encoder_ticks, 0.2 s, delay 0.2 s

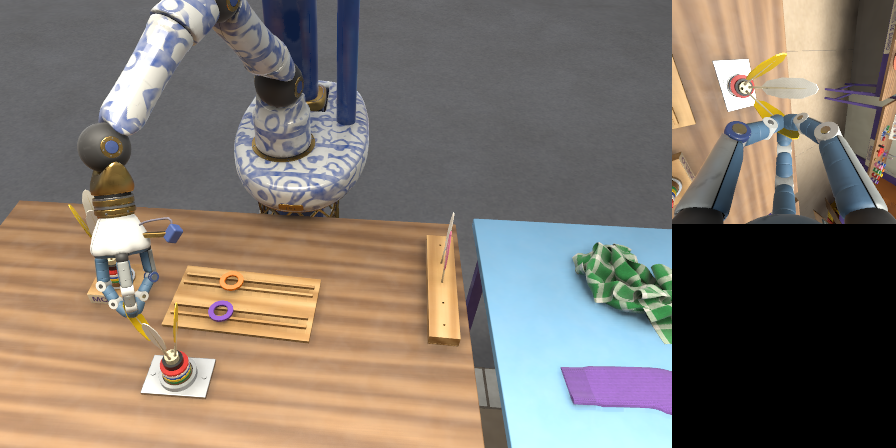R joints 19 31 -4 89 36 37 -12, 666 -148 212, 54 13 -83, 72 -58 37, 0, tips 0 -7 146, 6 3 146, -7 5 147. Torso joints 571. Base. Camera 1155 207 885, -72 -5 -69, -7 100 1
2260,2403,2007,3056,2453,2469,1911,0,0,-7,146,6,3,146,-7,5,147,571,0,0,2048

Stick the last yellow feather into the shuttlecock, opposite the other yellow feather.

2263,2406,2011,3062,2457,2460,1903,0,0,2,141,-7,-4,138,6,-3,138,571,0,0,2048
